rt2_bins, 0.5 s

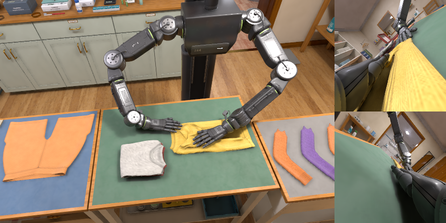R 424 -265 759, 4 40 -91, 8 91 40, 25, tips 47 87 63, 22 120 82, 4 129 86, -15 122 82, -34 104 70. L 524 -78 772, 13 -39 -91, -28 87 -41, 25, tips 47 -87 62, 22 -120 81, 3 -129 86, -15 -122 82, -33 -103 71. Base. Camera 1080 -286 1695, -64 3 -77, 9 99 -4

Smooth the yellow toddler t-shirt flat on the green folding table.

0 128 128 128 128 128 128 224 128 128 128 128 128 128 128 128 128 128 128 128 128 128 128 127 128 120 128 128 128 178 128 128 128 128 128 128 128 128 128 128 128 128 128 128 128 128 128 128
